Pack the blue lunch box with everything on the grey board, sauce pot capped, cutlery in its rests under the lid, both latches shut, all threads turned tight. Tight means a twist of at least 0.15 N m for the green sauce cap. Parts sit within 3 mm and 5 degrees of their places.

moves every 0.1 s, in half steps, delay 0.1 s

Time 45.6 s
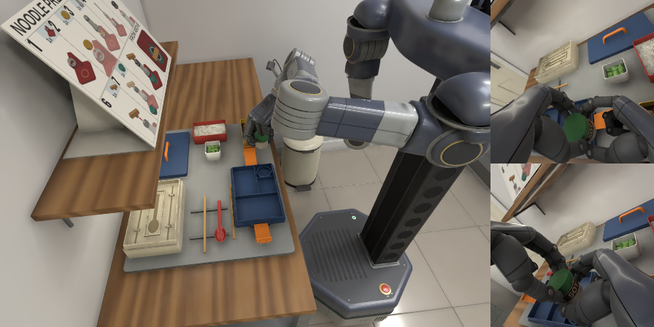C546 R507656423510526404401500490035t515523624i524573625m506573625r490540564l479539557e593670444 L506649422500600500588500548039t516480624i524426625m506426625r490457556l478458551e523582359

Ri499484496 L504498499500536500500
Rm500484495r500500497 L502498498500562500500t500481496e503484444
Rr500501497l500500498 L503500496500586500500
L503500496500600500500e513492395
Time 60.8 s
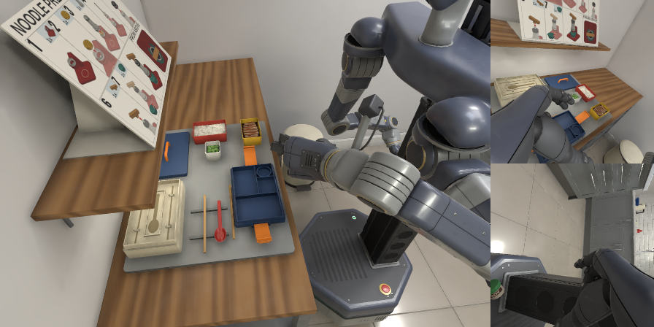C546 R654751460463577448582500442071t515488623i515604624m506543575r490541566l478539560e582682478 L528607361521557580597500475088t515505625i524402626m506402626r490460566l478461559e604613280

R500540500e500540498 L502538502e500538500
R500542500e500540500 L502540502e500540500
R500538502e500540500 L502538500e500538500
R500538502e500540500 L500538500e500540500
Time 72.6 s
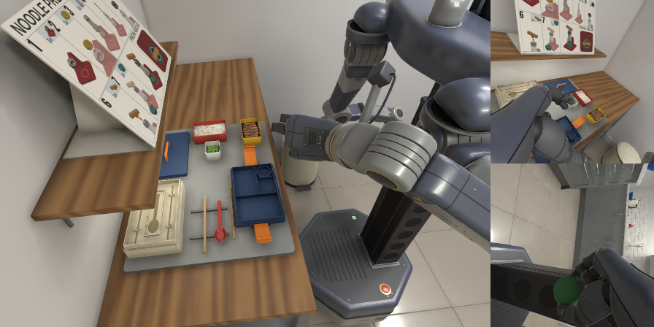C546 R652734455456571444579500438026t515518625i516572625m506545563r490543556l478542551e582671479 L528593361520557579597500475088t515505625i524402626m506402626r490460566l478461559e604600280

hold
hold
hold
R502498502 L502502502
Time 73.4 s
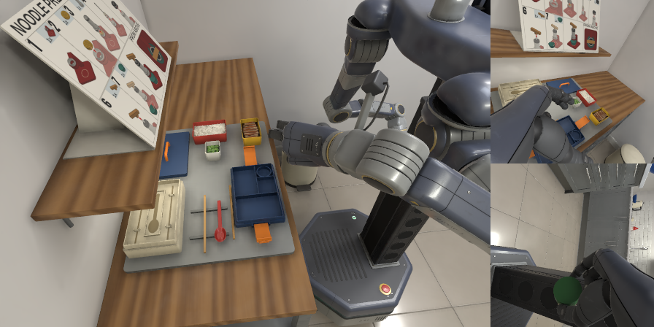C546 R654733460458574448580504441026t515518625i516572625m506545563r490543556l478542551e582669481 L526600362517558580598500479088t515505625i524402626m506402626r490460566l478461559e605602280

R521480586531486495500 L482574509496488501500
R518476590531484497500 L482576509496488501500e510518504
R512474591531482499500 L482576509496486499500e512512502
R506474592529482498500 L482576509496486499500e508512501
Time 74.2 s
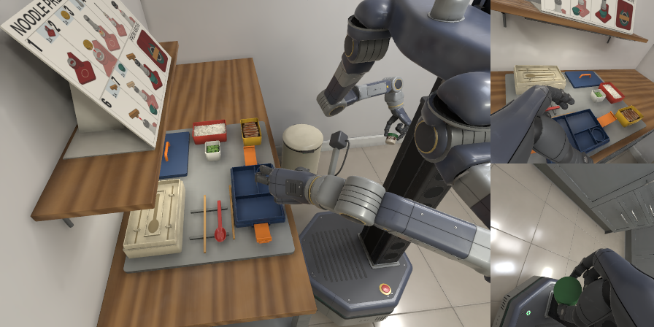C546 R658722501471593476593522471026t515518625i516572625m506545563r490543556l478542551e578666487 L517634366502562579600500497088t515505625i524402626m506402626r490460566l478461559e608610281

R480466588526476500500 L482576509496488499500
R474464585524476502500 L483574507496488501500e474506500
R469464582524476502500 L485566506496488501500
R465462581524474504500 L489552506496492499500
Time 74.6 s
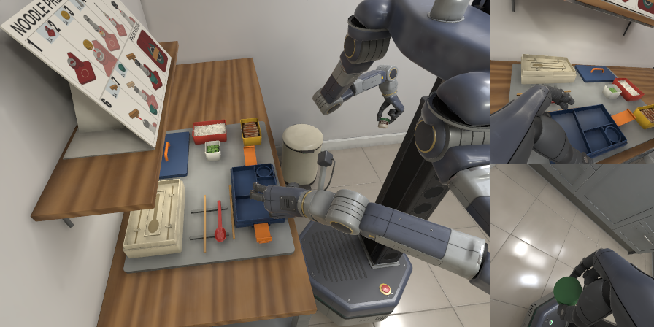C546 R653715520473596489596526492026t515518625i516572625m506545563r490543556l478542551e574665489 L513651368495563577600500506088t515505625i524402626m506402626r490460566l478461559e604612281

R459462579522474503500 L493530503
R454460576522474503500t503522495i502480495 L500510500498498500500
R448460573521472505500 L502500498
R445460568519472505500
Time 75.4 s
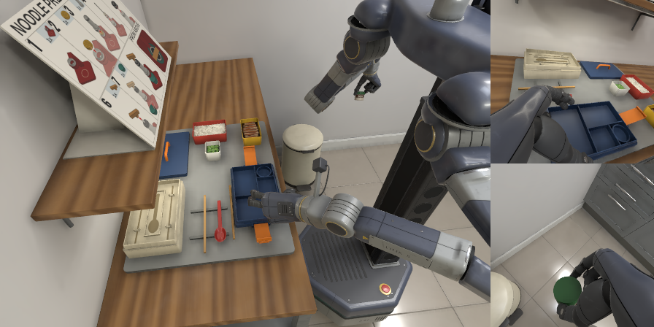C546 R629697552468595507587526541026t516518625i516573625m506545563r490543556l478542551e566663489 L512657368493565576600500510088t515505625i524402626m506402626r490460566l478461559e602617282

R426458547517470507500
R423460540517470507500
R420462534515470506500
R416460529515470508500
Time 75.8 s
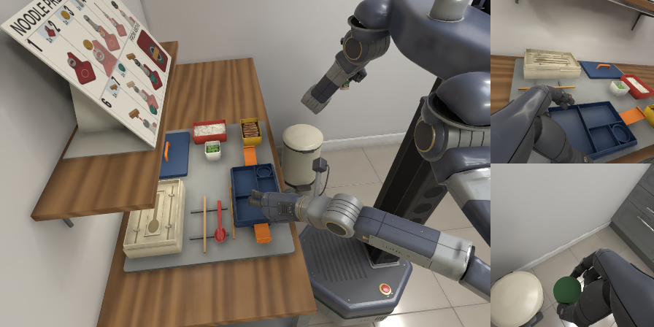C546 R612688562462592511574523563026t516518625i516573625m506545563r490543556l478542551e562663488 L512656368493565576600500509088t515505625i524402626m506402626r490460566l478461559e602617282

R415460523515470508500
R414462519513468508500
R413462512513468508500
R410462506513468508500
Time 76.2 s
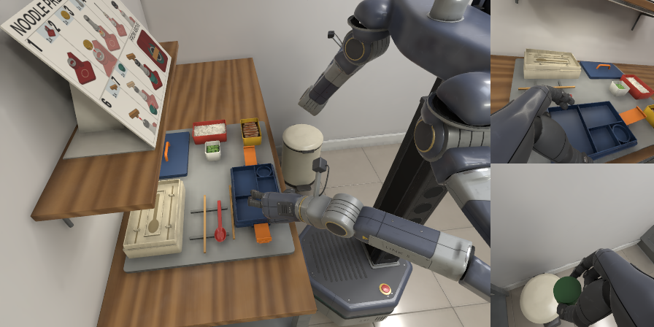C546 R592679567454588510556519581026t516518625i516573625m506545563r490543556l478542551e559662485 L512657368493565576600500509088t515505625i524402626m506402626r490460566l478461559e602617282

R411464498511468508500
R410466494511468510500e482498485
R411466488511468510500
R411466484509468509500
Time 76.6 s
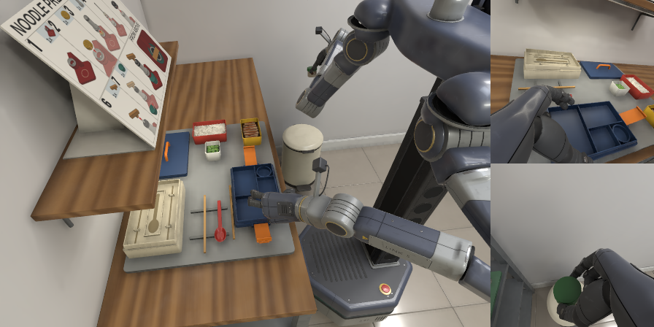C546 R571672567447585506533514593026t516518625i516573625m506545563r490543556l478542551e556662482 L512657368493565576600500509088t515505625i524402626m506402626r490460566l478461559e602617282

R414468478509468507500
R415470472507468509500
R417470464507468509500
R417468460507466509500t501522495i502479495
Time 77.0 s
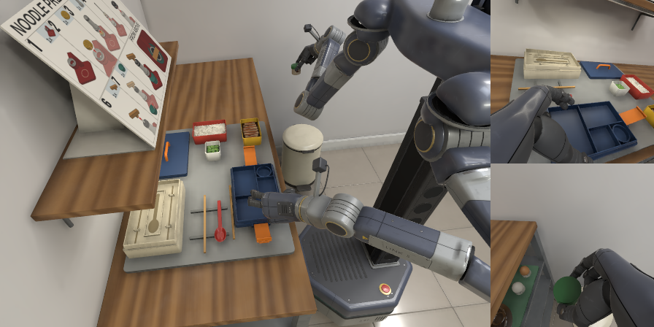C546 R551665561442581497509510599026t516518625i516573625m506545563r490543556l478542551e554663478 L512656368493565576600500509088t515505625i524402626m506402626r490460566l478461559e602617282

R422470457507466509500
R428472456505468509500
R445478465503476507500 L502498500
R465484476501484506500
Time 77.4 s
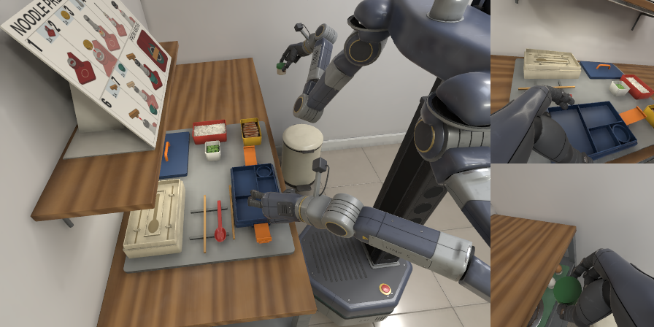C546 R534658551439578486484505599026t516518624i516573626m506545563r490543556l478542551e553663473 L512657368493565576600500509088t515505625i524402626m506402626r490460566l478461559e602617282

R486492488
R498496498
hold
hold
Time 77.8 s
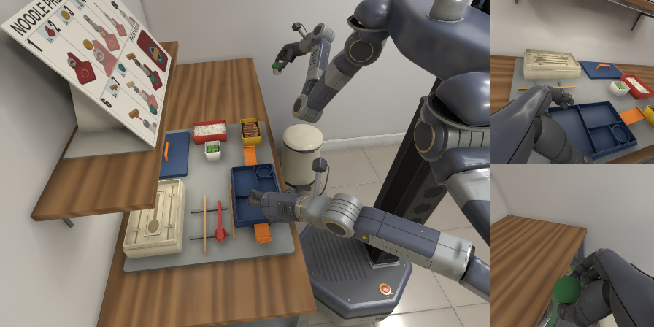C546 R530657549438577483479504598026t516518624i516573626m506545563r490543556l478542551e552663473 L512656368493565576600500509088t515505625i524402626m506402626r490460566l478461559e602617282

R502500500
hold
L502500498
R502500500502498500500
hold
R504498501500500500500
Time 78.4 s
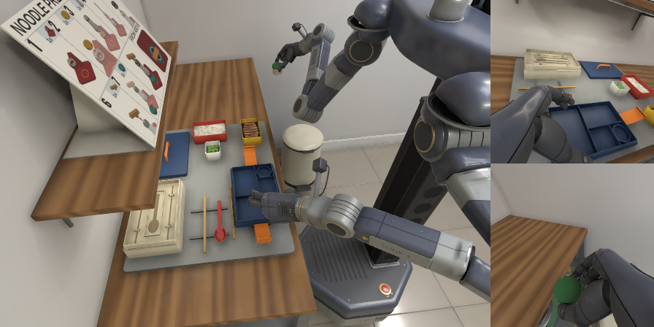C546 R530657549438577484478504598026t516518624i516573626m506545563r490543556l478542551e552663473 L512656368493565576600500509088t515505625i524402626m506402626r490460566l478461559e602617282

hold
R502498500
R500498498
R497498481500494500500
R494498461500486500500
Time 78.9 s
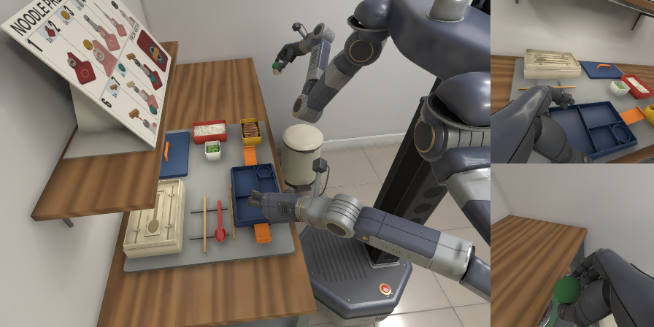C546 R530657549438577483479504598026t516518624i516573626m506545563r490543556l478542551e552663473 L512657368493565576600500509088t515505625i524402626m506402626r490460566l478461559e602617282

R490498436500478502500e515512470 L502498498
R485498415500472502500
R483498404498468502500
R483498402498468502500
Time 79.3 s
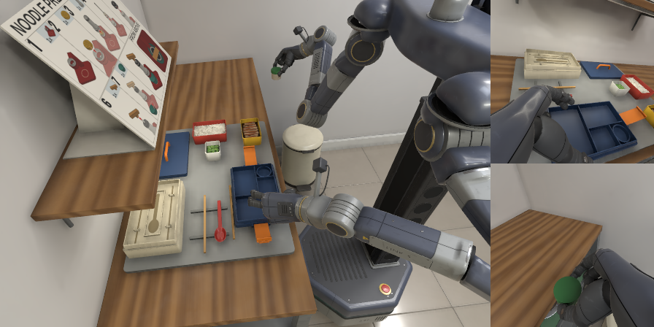C546 R528657535441577474464503593026t516518624i516573626m506545563r490543556l478542551e556666466 L512656368493565576600500509088t515505625i524402626m506402626r490460566l478461559e602616282

R481498402498468502500
R481498402498466502500
R481498402498466502500
R481498402498466502500
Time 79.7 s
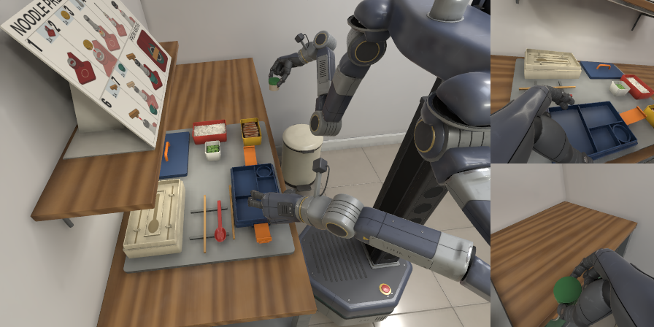C546 R524656512449576460442504582026t516518624i516573626m506545563r490543556l478542551e569670457 L512656368493565576600500509088t515505625i524402626m506402626r490460566l478461559e602616282

R481498402498466502500
R481498402498466502500
R479496402496466501500
R479496402495466503500
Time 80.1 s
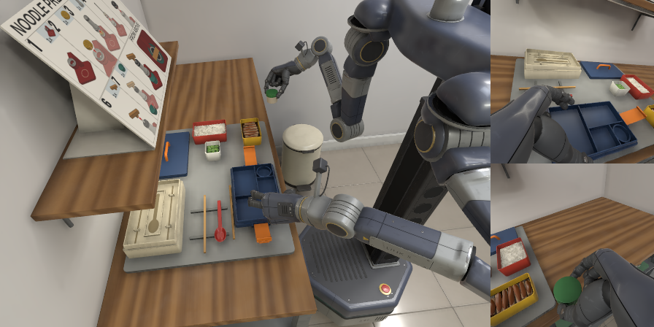C546 R520656490460576448423504564026t516518624i516573626m506545563r490543556l478542551e588672455 L512656368493565576600500509088t515505625i524402626m506402626r490460566l478461559e602616282

R479498402497468504500
R481498402498468502500
R479498402498468500500
R479498402498468502500
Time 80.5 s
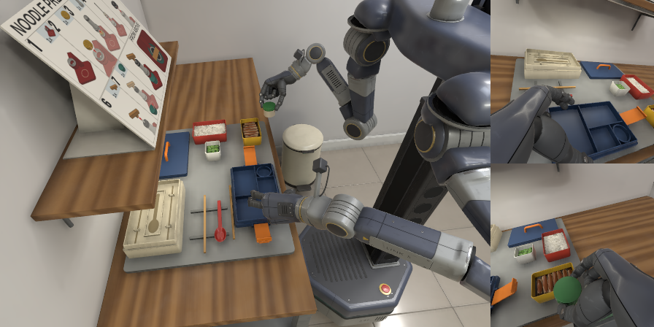C546 R515655467474574438410505543026t516518624i516573626m506545563r490543556l478542551e598671457 L512656368493565576600500509088t515505625i524402626m506402626r490460566l478461559e602616282

R479496402498466502500
R479496402498466500500
R481498404498470500500
R483500406498472502500
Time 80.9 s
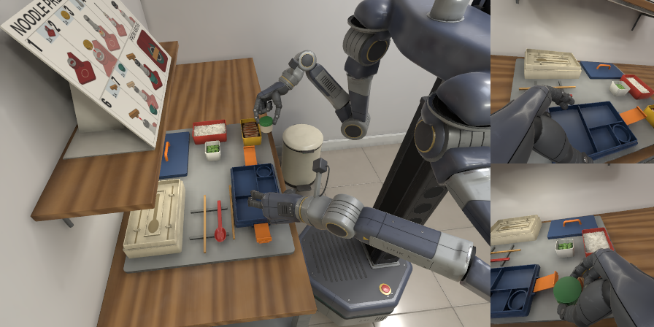C546 R511655445491573432402505518026t516518624i516573626m506545563r490543556l478542551e593672458 L512656368493565576600500509088t515505625i524402626m506402626r490460566l478461559e602616282

R486504411498474502500
R487508415498476500500
R490514423498482500500
R495520430498486502500
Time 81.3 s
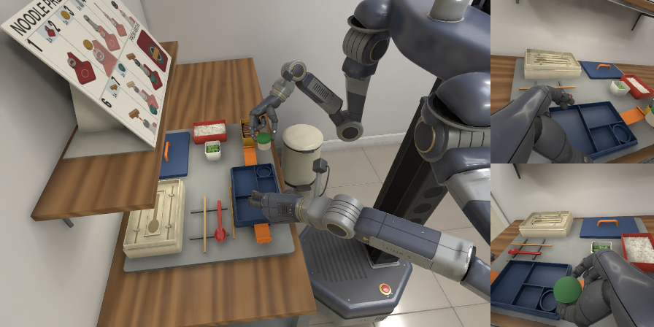C546 R508656424505572431400505498026t516518624i516573626m506545563r490543556l478542551e587672457 L512656368493565576600500509088t515505625i524402626m506402626r490460566l478461559e602616282

R501524443
R504524460500498500500
R503516478
hold
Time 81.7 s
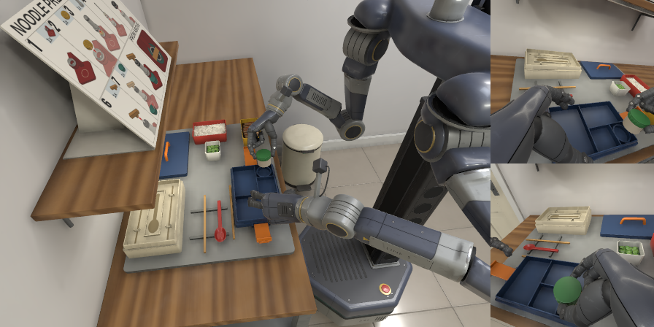C546 R507661411510572431401505491026t516518624i516573626m506545563r490543556l478542551e589672458 L512656368493565576600500509088t515505625i524402626m506402626r490460566l478461559e602616282

hold
hold
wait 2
R501496504
hold
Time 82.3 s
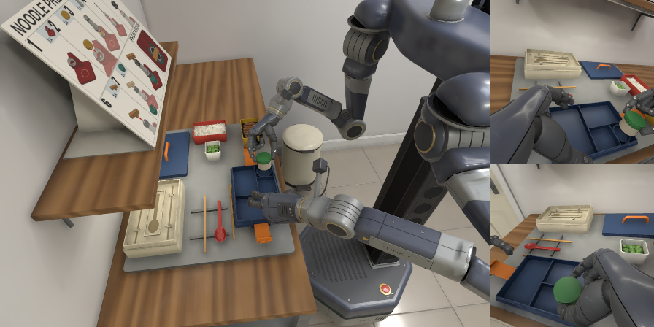C546 R507662410510572431401505491026t516518624i516573626m506545563r490543556l478542551e590672459 L512656368493565576600500509088t515505625i524402626m506402626r490460566l478461559e602616282

hold
hold
R504506501503498505500
R504512501509498509500
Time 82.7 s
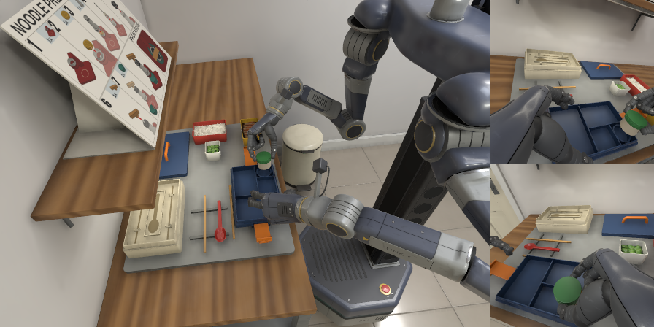C546 R507662410510572431401504491026t516518624i516573626m506545563r490543556l478542551e589672459 L512656368493565576600500509088t515505625i524402626m506402626r490460566l478461559e602616282

R504512501511498510500
R502510500509500509500
R502506502
hold
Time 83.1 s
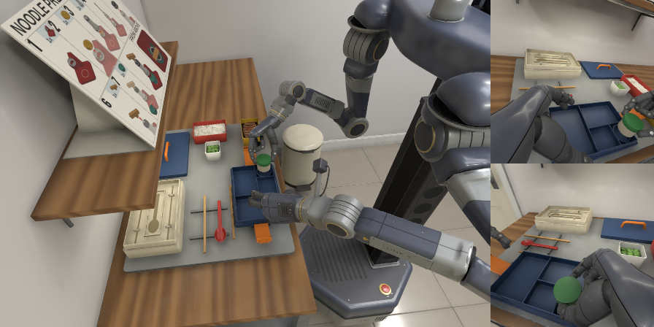C546 R507665410505577437401498490026t516518624i516573626m506545563r490543556l478542551e592672461 L512656368493565576600500509088t515505625i524402626m506402626r490460566l478461559e602616282

hold
hold
R500518500
R500536500502500500500
R502534502
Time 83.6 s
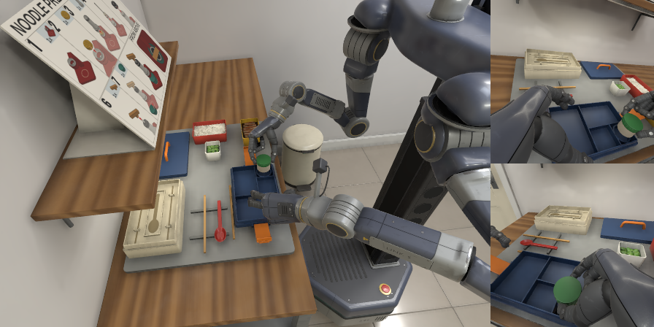C546 R507667410505577437400498490026t516518624i516573626m506545563r490543556l478542551e594672462 L512656368493565576600500509088t515505625i524402626m506402626r490460566l478461559e602616282

R502526502
R502514502
Rt500522495
hold
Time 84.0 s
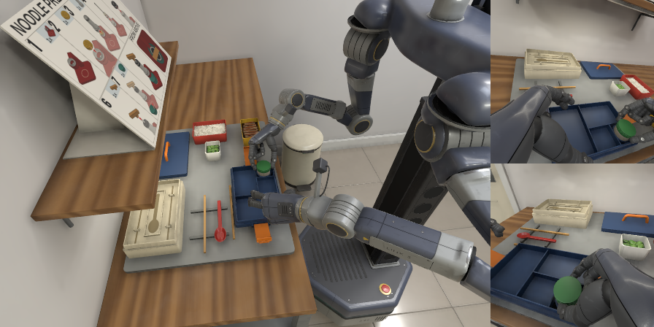C546 R507672410505578437401498490026t516518624i516573626m506545563r490543556l478542551e597671465 L512656368493565576600500509088t515505625i524402626m506402626r490460566l478461559e602616282

hold
R502500500t500511498i501489498
R502498500t501500500i500499500
Rt500498500i500501500
Rt500497500i500503500
R502496502t500497500i500504500
R502492502t500493500i500508500m500499503r500499502l500499501
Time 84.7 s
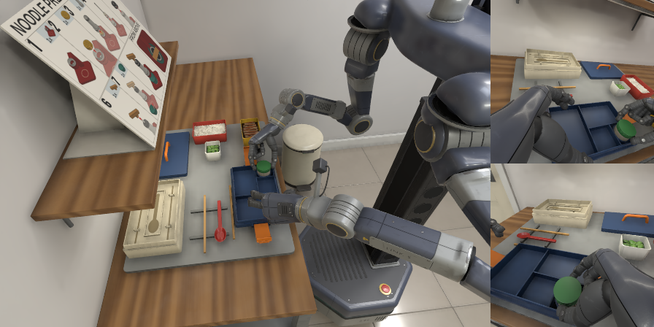C546 R507672410505578437401498490030t515515624i516576626m506545563r490543556l478542551e597671465 L512656368493565576600500509088t515505625i524402626m506402626r490460566l478461559e602616282

R502478502t500496500m500499506r501496504l501498505
R501460504r500499505l500498503
R499440516m500500506r500499503l501498505
R498428526m500500506r500500506l500500503
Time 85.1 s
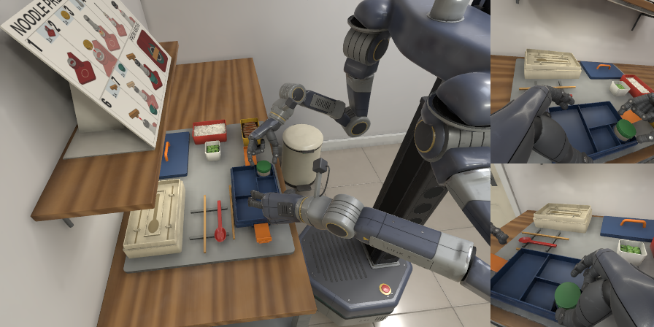C546 R507666411505578437400498490037t515511624i516583626m506544568r490541560l478540554e594672462 L512656368493565576600500509088t515505625i524402626m506402626r490460566l478461559e602616282

R500438528
R500456524m500500503l500500502
R501478516i499500500r500500502
hold
